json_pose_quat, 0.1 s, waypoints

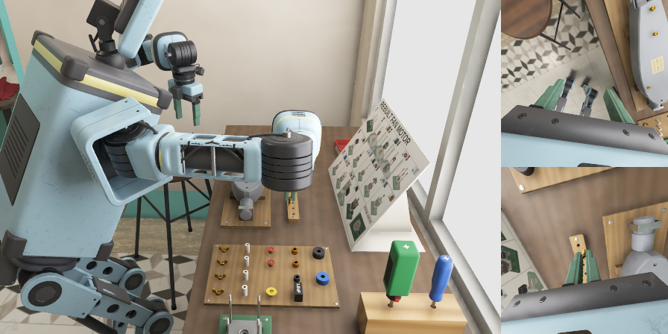R 472 -302 67, -2 0 -100, -81 59 1, 8. L 371 99 186, 0 0 -100, 24 -97 0, 75. Base. Camera -176 -1043 716, 50 71 -49, 82 -57 0
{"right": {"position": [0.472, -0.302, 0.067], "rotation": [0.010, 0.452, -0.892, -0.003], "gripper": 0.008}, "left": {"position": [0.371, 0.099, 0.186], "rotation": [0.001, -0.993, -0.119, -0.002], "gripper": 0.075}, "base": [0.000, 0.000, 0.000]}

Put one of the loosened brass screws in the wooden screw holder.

{"right": {"position": [0.479, -0.313, 0.048], "rotation": [0.008, 0.450, -0.893, -0.003], "gripper": 0.000}, "left": {"position": [0.371, 0.099, 0.185]}}
